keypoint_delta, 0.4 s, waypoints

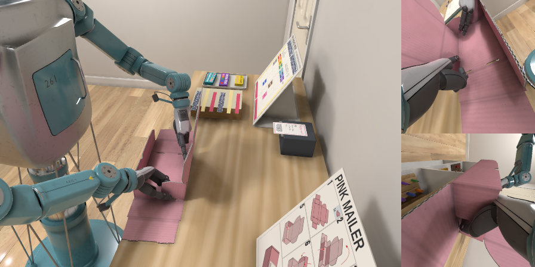R -90 668 684, 77 64 -5, 9 -2 100, 10, tips 15 32 123, 21 69 129, 4 45 124. L -66 677 944, -4 99 13, -30 -13 94, 0, tips 26 -84 87, 29 -149 89, 5 -40 64. Base. Camera 1489, 0 56 83, 100 -1 0

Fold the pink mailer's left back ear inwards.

R497514499499500507497501486t502507498i505507500m501495498 L498498522508500503501500501t500500500i497500500m500500500 B500500500
